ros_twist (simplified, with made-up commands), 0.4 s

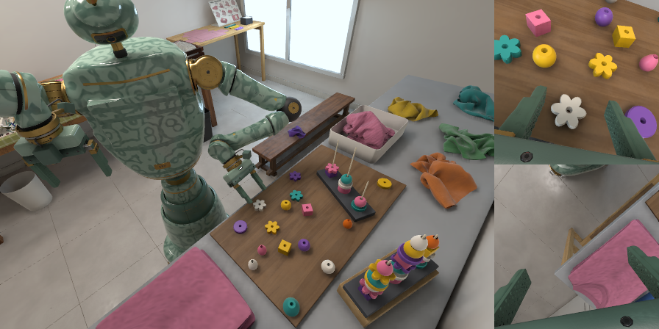R 398 -106 370, 0 0 -100, 0 100 0, 110. L 334 319 82, 61 43 -67, 58 -81 1, 67. Base. Camera 867 227 733, -72 10 -68, 22 97 -9

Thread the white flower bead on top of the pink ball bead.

right_twist: {linear: {x: 0.000, y: 0.000, z: 0.000}, angular: {x: 0.00, y: 0.00, z: 0.00}}
right_gripper: {position: 0.110}
left_twist: {linear: {x: 0.012, y: 0.012, z: -0.059}, angular: {x: 0.00, y: 0.00, z: 0.00}}
left_gripper: {position: 0.067}
cmd_vel: {linear: {x: 0.000, y: 0.000}, angular: {z: 0.000}}
